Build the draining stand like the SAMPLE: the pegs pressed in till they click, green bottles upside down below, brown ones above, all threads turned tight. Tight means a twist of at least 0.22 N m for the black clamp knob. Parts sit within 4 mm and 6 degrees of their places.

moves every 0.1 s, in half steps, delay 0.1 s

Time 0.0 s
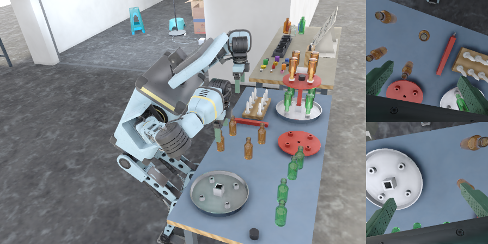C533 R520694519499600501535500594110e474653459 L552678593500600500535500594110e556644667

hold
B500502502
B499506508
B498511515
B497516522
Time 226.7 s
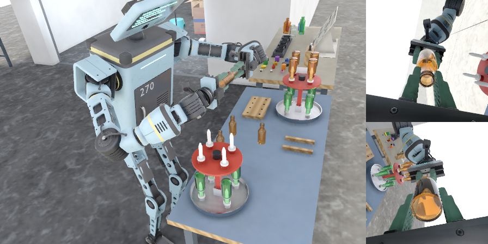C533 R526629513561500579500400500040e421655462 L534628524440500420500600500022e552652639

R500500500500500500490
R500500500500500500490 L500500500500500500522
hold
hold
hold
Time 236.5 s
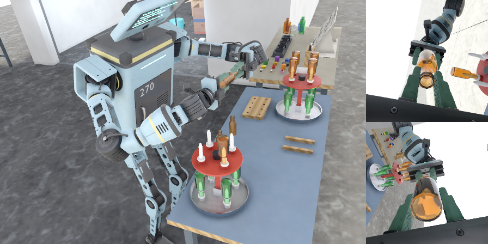C533 R527629513561499579500400499041e422656462 L534628524440500420500600500027e552651640

hold
R499498498498500500500 L503502505500500500506
R487500485495500503500 L521502524503500497500
R477502470490500506500e473476485 L541500543508500494500e504476534
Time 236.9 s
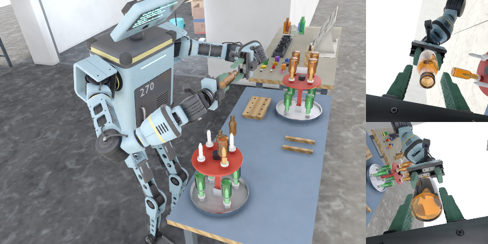C533 R527629512561499579500400499041e421656462 L534628524440500420500600500050e552652640

R477506470481500512500 L558500547517500488500e506456532
R481508477471500518500 L565506545526500479500e507446520
R484512480466500521500 L556522549530500477500e505452522
R487512478466498521500 L538540555532500479500e501464531
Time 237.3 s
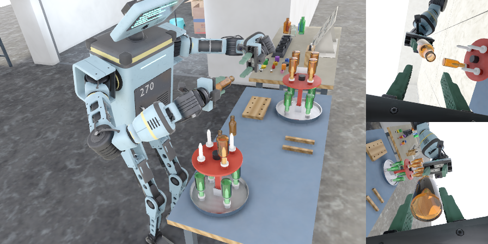C533 R522630506560516578508401513041e417647459 L546629534441515421509599512050e553643646

R493512480469498519500 L517558566532500479500e496474549
R498514483469500519500 L501570579530500477500
R504518484466498521500 L496578585530500477500
R510518484466498521500 L495576587532500477500
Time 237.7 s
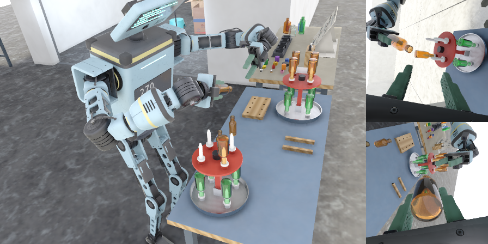C533 R520634502555543572522410537041e418636458 L550641548446543428525590535050e552638657

R512522486468498521500 L496576585532500477500
R512522484468498521500 L497578588532500477500
R512520484468498521500 L497576588530500479500
R512520484468498521500 L497576588530500479500
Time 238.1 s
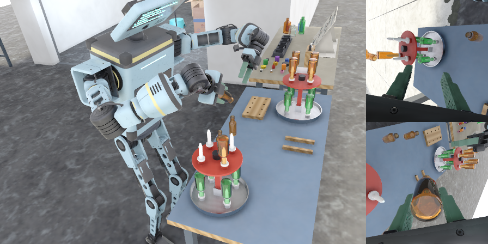C533 R523638498545568559535427558041e426627460 L550658568456568441539574555050e548636671

R512518484469498519500 L496576585532500477500
R511518482469496519500e539458526 L495578581532500477500
R511518482468496521500 L493580564530500479500
R511518482468498521500 L487586546530500479500e494502509
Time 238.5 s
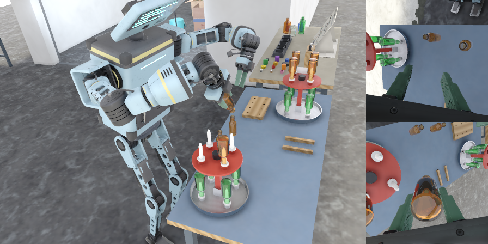C533 R525643495531586541543449575041e435618465 L549675587470586459550551570050e542635682

R511518482468496521500 L482594524532500477500e508508485
R508518483470496521500 L478596505530500477500e519520464
R503520486470498521500 L476598496530500479500e526526451
R500522490472498520500 L479594495528498480500e526532443
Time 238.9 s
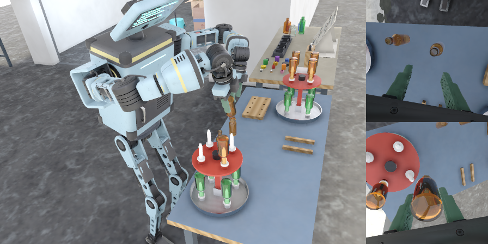C533 R527647491515597519547476585041e444611474 L545695593485597481556524579050e543638680

R498514491477496517500 L485576494523498481500
R497510495482496514500 L488562497518500486500
R499508498490500508500 L494536499510500492500
hold
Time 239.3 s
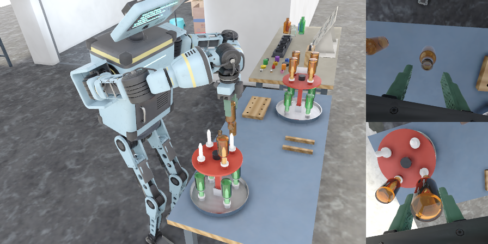C533 R527651489501600502546498589041e451609480 L541713592499600498558502582050e548644668

hold
hold
R503518497
R506536491
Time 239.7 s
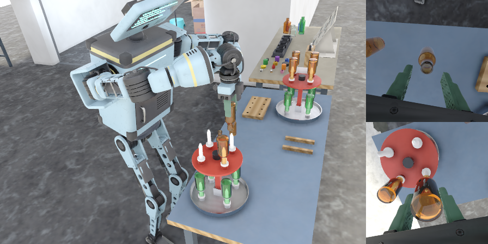C533 R527651489500600500547500588041e451609480 L541714592500600500557500582050e548645667

R504548493
R503552497 L500504500
R502568500 L500524500
R500578500e497532489 L502546500
